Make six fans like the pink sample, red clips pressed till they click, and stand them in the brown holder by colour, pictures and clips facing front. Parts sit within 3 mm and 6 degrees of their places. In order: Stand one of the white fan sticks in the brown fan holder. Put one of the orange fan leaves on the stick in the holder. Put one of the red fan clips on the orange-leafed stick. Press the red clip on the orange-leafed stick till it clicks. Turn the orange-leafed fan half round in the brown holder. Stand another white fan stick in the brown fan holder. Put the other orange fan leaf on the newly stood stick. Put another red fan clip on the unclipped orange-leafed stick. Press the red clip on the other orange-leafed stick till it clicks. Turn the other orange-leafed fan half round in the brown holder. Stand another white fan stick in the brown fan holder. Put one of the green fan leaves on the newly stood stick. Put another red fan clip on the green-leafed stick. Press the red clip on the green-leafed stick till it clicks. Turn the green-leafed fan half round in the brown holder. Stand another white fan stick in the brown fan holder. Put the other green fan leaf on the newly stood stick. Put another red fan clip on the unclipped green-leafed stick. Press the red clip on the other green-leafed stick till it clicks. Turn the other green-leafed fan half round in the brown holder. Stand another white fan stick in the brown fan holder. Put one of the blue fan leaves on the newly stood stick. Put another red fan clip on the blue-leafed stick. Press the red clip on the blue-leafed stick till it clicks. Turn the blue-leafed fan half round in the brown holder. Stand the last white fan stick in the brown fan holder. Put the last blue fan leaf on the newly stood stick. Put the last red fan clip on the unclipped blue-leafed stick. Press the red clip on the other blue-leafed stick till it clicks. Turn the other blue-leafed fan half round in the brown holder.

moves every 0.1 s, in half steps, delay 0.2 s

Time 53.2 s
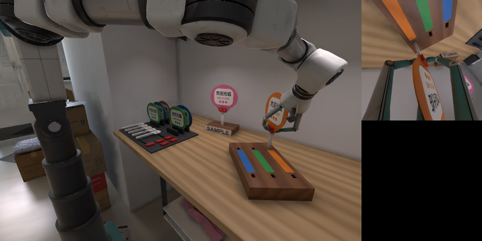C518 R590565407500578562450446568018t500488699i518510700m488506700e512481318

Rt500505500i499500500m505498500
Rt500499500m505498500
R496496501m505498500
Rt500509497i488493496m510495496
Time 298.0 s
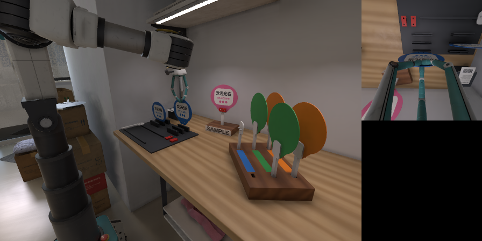C518 R497551489503600503481497598000t500496699i504503699m494504699e495491396

R558474401500528500500e530488408
R572468375500534500500e532486382
R582466361500538500500e529484370
R585464351500540500500e522484364
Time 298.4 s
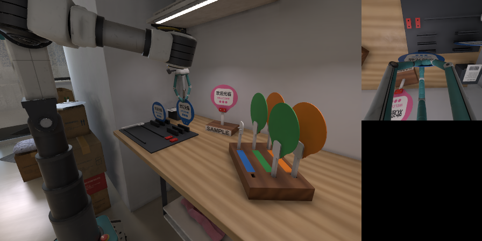C518 R502549481504600503490497599000t500496699i504503699m494504699e498490387

R587462351500542500500e515478362
R587462351500542500500
R587462351500542500500
R589462350500542500500
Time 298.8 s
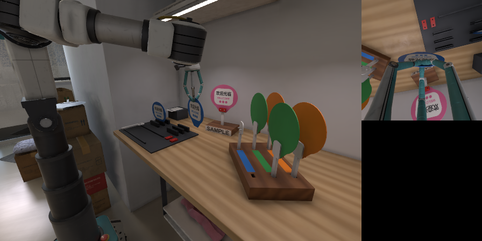C518 R516544459504600503511496599000t500496699i504503699m494504699e502487366

R589462350500542500500
R588462353500540500500
R585464358499540498500
R579468377499534498500
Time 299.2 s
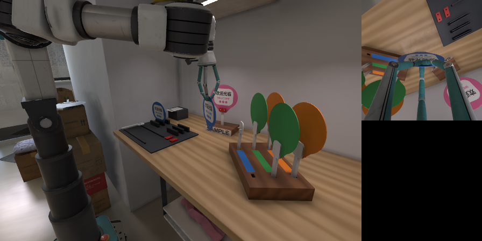C518 R531539435505600503533496594000t500496699i504503699m494504699e501484347

R574474399499528498500
R562482433500518500500
R551488462
R530494484e499494498
